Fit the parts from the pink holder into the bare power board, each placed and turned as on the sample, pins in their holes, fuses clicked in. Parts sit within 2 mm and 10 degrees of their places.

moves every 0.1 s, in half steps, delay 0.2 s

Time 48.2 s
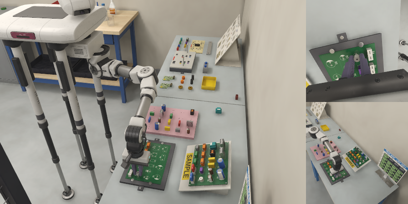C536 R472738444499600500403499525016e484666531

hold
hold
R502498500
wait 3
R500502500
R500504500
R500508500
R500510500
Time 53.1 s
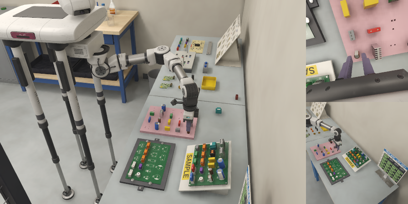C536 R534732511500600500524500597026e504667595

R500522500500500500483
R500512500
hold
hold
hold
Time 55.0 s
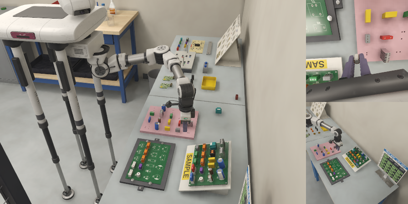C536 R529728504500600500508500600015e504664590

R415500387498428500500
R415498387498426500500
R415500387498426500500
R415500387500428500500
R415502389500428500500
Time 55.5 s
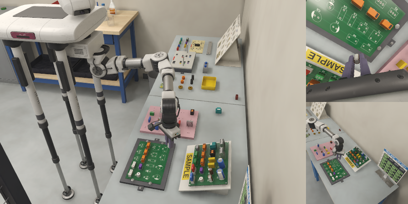C536 R506728473500600501443500582015e500663565

R417508394498430500500
R425520404498436500500
R442530426498452500500
R462536450500466498500
R484534476500482498500
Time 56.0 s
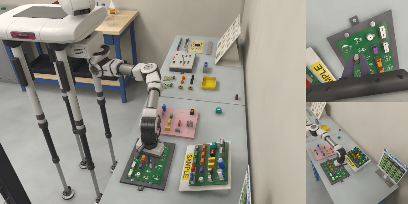C536 R485730446500600501406499535015e487664537

R494526490
R500514498
hold
hold
hold
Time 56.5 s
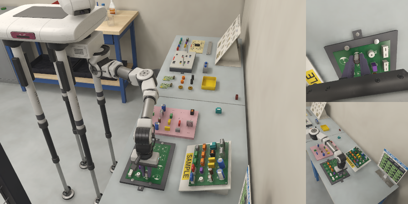C536 R482737441501600501403500525015e482668529

hold
R500504500
R500506500
R500510500
R500510500
R500508500
R500504500
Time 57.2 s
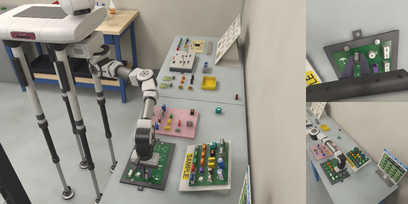C536 R482738441501600501403500525015e482669529

hold
hold
R500502500500498500515
R500502500500498500506
hold
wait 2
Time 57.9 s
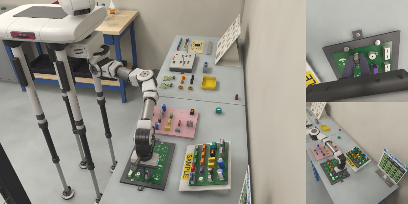C536 R482739441501600501403501524015e482669529

R500498500
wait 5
R500476500
R500452502500502500500
R502428506500504500500
R502422518500508502505
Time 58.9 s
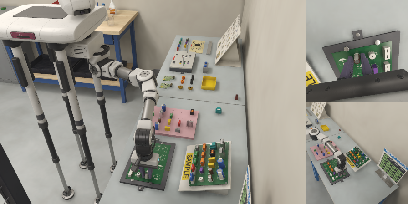C536 R482738441501600501403500524021e482669529

R508438546500522502500
R514466576500536500500
R519488606500552500500e559472602
R521498626500562500500
R523502638500566500500
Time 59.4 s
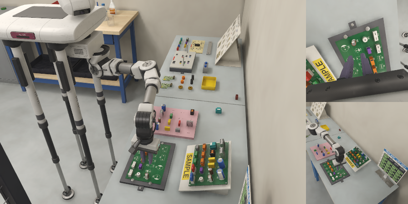C536 R483722450501600500408500538025e488660539

R523502640502568500500
R525502640502568502500
R525502640502568502500
R525502640502568502500
R523504640502568500500
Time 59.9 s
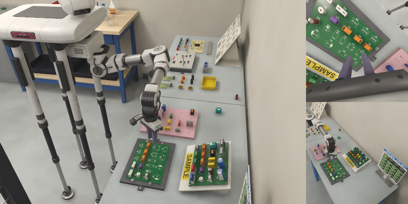C536 R489722484501600499444501583026e501656573

R523512640504568500500
R523524636504566502500
R521538620502558502500
R517544598502546502500
R510540562502530500500
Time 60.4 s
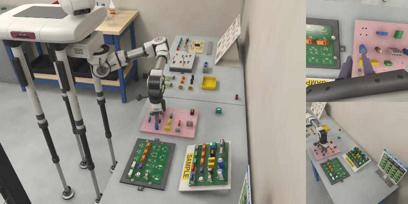C536 R494724520500600500500500600026e501659609

R506530532502516500500
R502518512
hold
hold
hold
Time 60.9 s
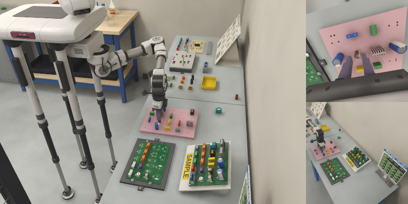C536 R496732534500600500525500597026e497664623

R500514500
R500528500
R498530500
R500520500500500500483
R500512500
hold
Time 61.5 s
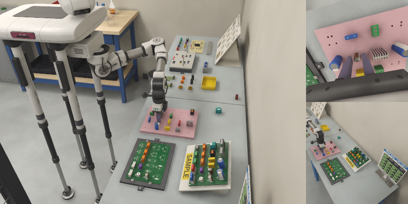C536 R496736535499600501525499597026e497666623

hold
hold
hold
hold
R500500500500500500494
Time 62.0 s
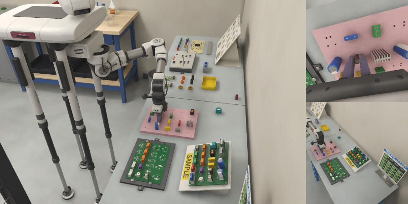C536 R496738535500600501525500597015e498667623

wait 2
R500480500
R500458498
R498438494500496500500
R496432482500490500500
R492448456500476500500
R488472424500462500500
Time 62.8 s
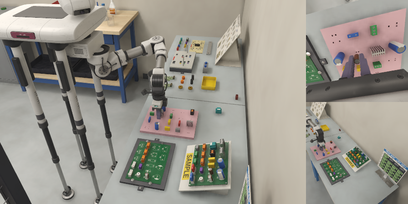C536 R496729534500600500523500597015e497663623

R483490394500446500500
R481498376500434500500
R479500366498428500500
R479500364498428500500
R479500364498428500500
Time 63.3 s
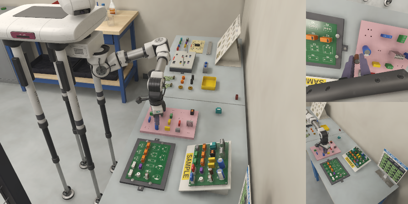C536 R493723510499600502479498598015e502657601

R477498364498428498500
R477500364498426498500
R479502364500428500500
R481514370500430500500
R483528380498436500500
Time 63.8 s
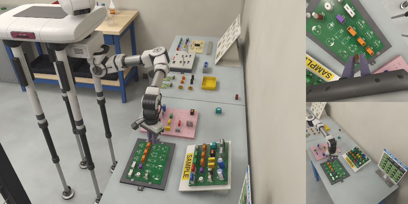C536 R487723474499600501424498565015e499656566

R487546408498450500500
R492556438498468500500
R498554470498484498500
R500540488498494498500
R502522500
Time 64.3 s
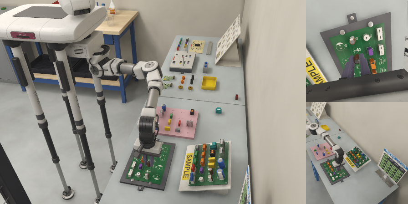C536 R484733450498600501403498526015e489663539

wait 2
R500500500
hold
R500502500
R500504498
R500508498
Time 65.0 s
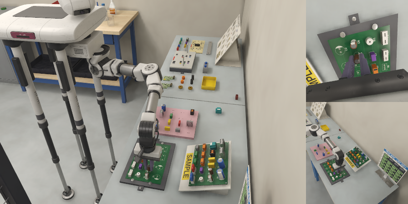C536 R484737450499600500403499525015e489665538

R500512500
R500510500
R500506500
hold
hold
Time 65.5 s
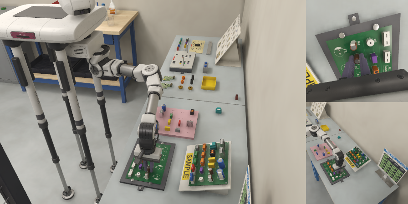C536 R484739449499600500403499525015e489667538

R500500500500500500515
R500500500500500500506
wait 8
R500490500
R500476500
R500462502
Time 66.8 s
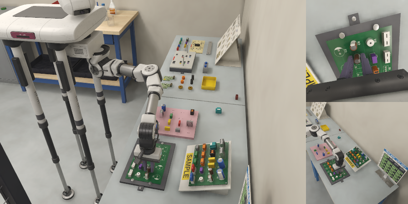C536 R484739449499600500403499525021e489667538

R502460506
R506470520
R514484540
R526494572
R535498600
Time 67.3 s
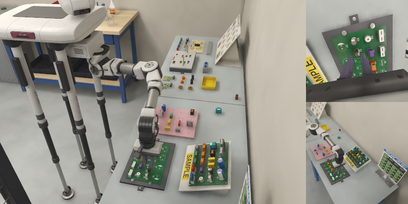C536 R484731451499600500403499525021e489662540

R541500620
R543502628
R543502632
R543500632
R543500632
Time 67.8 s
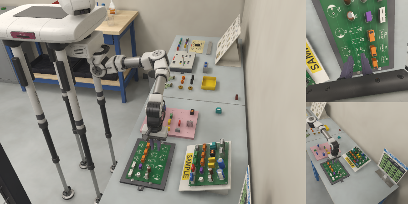C536 R493730477499600500403499525021e500658565

R545502632
R545504632502500500500
R543506628
R537510612
R529514590
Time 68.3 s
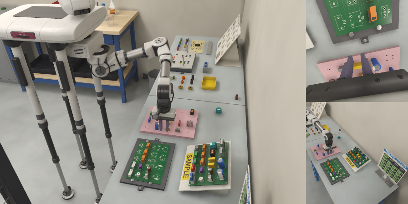C536 R504731511499600500403499525021e501654599

R520512558
R510508530
R504504510
hold
hold
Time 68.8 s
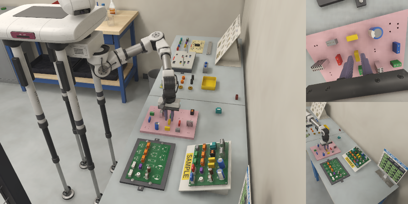C536 R510733531499600500403499525021e497655617

hold
R502514500
R502526502
R500528502
R500518500500500500487
R500510498
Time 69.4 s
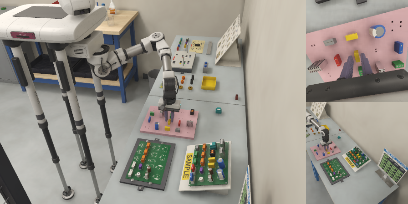C536 R510736531499600500403499525021e498656617

R500506500
R500502500
hold
hold
hold
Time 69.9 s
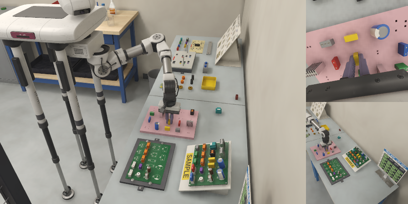C536 R510739531499600500403499525012e498657617

R500500500500500500496
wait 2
R500478500
R498454496500502500500
R492430480500512500500
R486424460500524500500
R474442428500544500500
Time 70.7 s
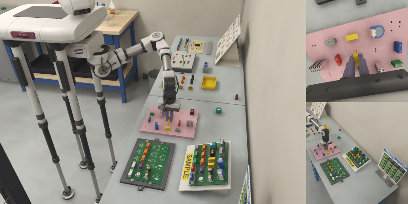C536 R510733531499600500403499526011e497655617

R465470402500560500500
R459490382500572500500
R457496374500578500500
R457498372500578498500
R457500372498578498500
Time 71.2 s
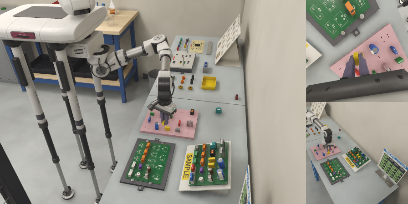C536 R502722508499600501427499568011e501653600

R457500372498578500500
R455504372498578500500
R457516378500576500500
R463532388500570500500
R473550414498554500500
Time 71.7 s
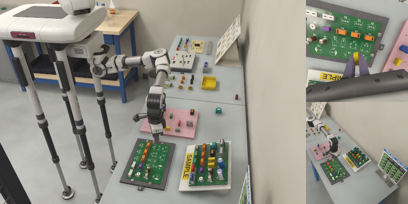C536 R491723475500600501489499599011e500659566

R482560442498536498500
R492556470498518498500
R498542490
R500524498
hold
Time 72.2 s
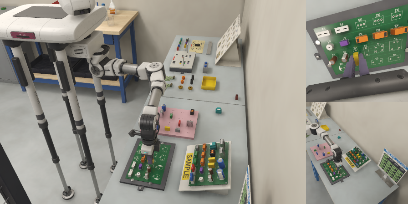C536 R486735458500600501525499597011e494668546

hold
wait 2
R500504500
R500506500
R500510500
R500512500
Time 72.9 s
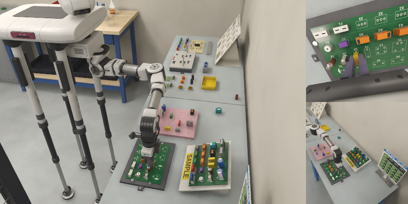C536 R486738458500600501524499597011e494669546

hold
hold
R500500500
hold
R500500500500500500514
R500500500500500500505
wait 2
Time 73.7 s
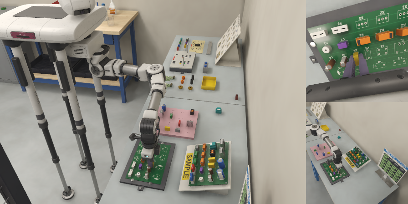C536 R486739458500600501524499597011e494670546

hold
hold
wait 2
R500480500
R500458502
R502436508
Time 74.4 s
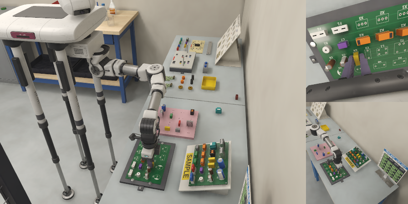C536 R486739458500600501524499597016e494670546

R506430518500500500506
R516448542
R526472570
R537490598
R543496616
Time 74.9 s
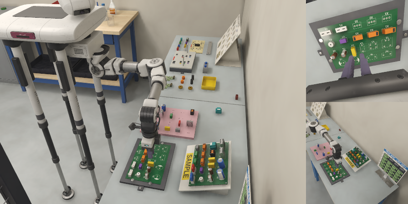C536 R487726460501600500524499597016e495663551

R545500626
R547504628
R547512628
R545520624
R539530610
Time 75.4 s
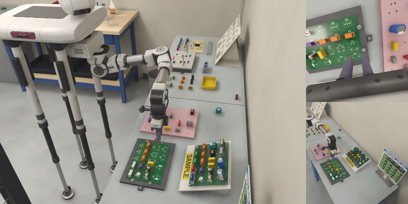C536 R498724491500600500524500597022e503660580

R533536590
R522534558
R510526530
R504514510
R502506502
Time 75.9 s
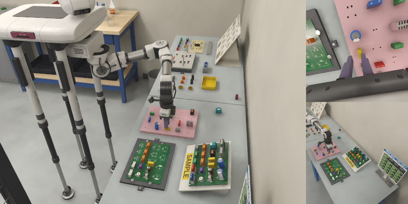C536 R506732517500600500524500597022e502663605

hold
hold
R500514500
R500526500
R500526500
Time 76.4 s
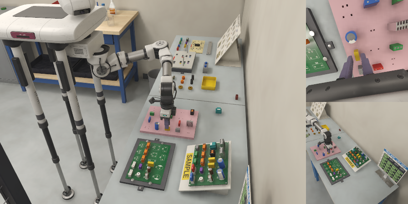C536 R507733518500600500524500597022e502664606

R500516498500500500485
R500510500
hold
hold
hold
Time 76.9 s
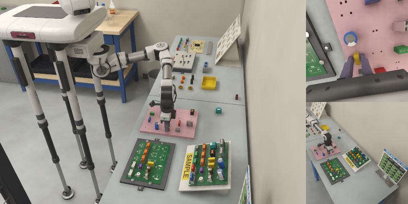C536 R507739518500600501524500597013e503667606

hold
R500500500500500500496
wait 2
R500486500
R498470498
R496456494
R494452484
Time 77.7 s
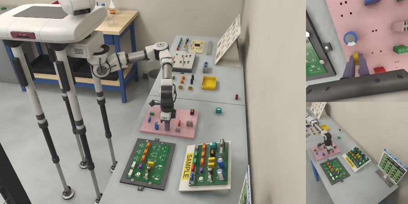C536 R507737518500600500524500597011e502666606

R484464458
R474480430
R463492402
R457498386
R453500376
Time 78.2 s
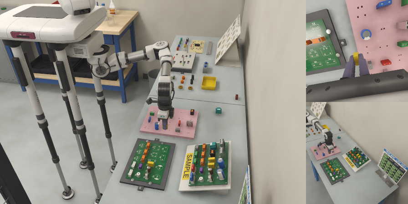C536 R504728510500600501524499597011e503662598

R453502376
R455508380
R459518390
R468530416
R478536442
